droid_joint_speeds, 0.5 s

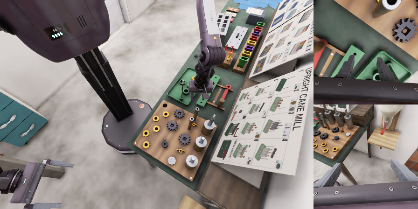R joints 54 87 -93 106 -9 23 55, 462 -283 213, 47 67 -57, 82 -57 0, 110. L joints 55 69 -91 93 -56 -14 74, 389 387 69, 0 0 -100, -58 -81 0, 49. Torso joints 830. Base. Camera 680 18 766, -47 20 -86, 53 84 -9

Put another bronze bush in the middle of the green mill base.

[0.00, 0.00, 0.00, 0.00, 0.00, 0.00, 0.00, 0.00, -0.04, -0.33, 0.00, 0.37, -0.18, -0.38, 0.09, 0.55, 0.000, 0.000, 0.000, 0.000]
